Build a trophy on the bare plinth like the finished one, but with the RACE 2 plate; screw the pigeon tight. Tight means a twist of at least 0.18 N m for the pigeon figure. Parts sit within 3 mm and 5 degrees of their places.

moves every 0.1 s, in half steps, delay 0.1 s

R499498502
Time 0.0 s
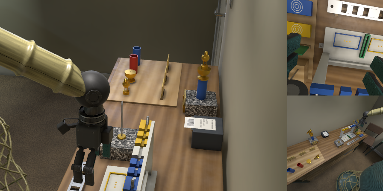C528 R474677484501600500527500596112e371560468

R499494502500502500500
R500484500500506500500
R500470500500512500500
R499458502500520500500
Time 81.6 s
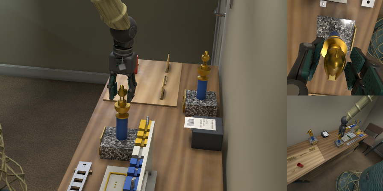C528 R488676587500600500404500528062e433524538

hold
hold
R499496502
R499484502
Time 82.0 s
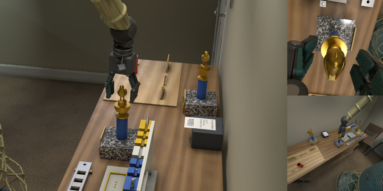C528 R488676587500600500404500528070e433524539

R500466500
R500438500
R499416502
R499406502
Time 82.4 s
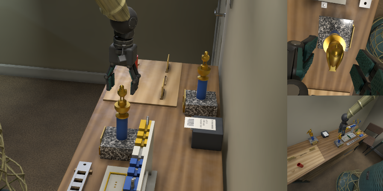C528 R489666587500600500404500528070e428521536

R499412502
R501436503
R501464503
R500484500
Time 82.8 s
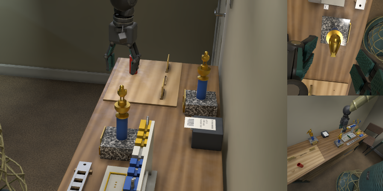C528 R488650587500600500404500528070e416516530

R500496500
hold
hold
hold
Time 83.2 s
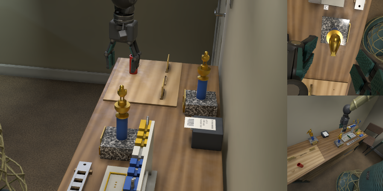C528 R489649587500600500404500528070e415516530

hold
hold
hold
hold
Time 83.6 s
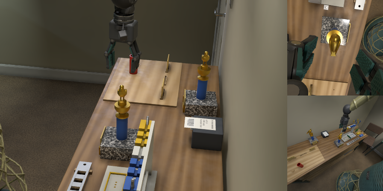C528 R489649587500600500404500528070e415516530

done
